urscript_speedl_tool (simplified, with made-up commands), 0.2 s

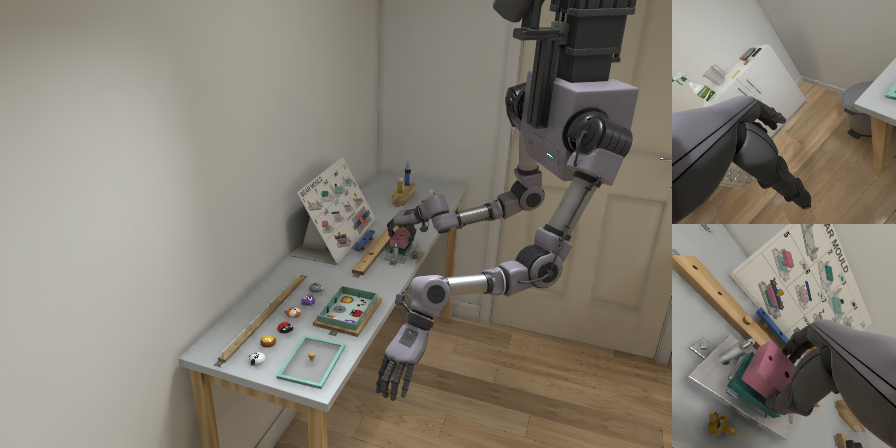R 227 985 1940, -5 94 33, -90 -19 40, 53, tips 13 10 124, 23 78 125, 5 79 125, -12 43 56, -28 40 50. L 130 931 1093, -2 100 0, 65 1 76, 96, tips 15 12 123, 26 -105 124, 5 -106 125, -16 -106 122, -40 -102 103. Base. Camera 1048, -1 43 90, 100 2 0

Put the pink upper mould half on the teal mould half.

right: speedl(in_tool([0.014, -0.010, 0.045, 0.00, 0.00, 0.00]), a=5)
right: rq_move(153)
right: set_thumb([0.000, 0.000, 0.000])
right: set_index([0.000, 0.000, 0.000])
right: set_middle([0.000, 0.000, 0.000])
right: set_ring([0.000, 0.000, 0.000])
right: set_little([0.000, 0.000, 0.000])
left: speedl(in_tool([0.000, 0.000, 0.000, 0.00, 0.00, 0.00]), a=5)
left: rq_move(0)
left: set_thumb([0.000, 0.000, 0.000])
left: set_index([0.000, 0.000, 0.000])
left: set_middle([0.000, 0.000, 0.000])
left: set_ring([0.000, 0.000, 0.000])
left: set_little([0.000, 0.000, 0.000])
set_base([0.000, 0.000, 0.00])
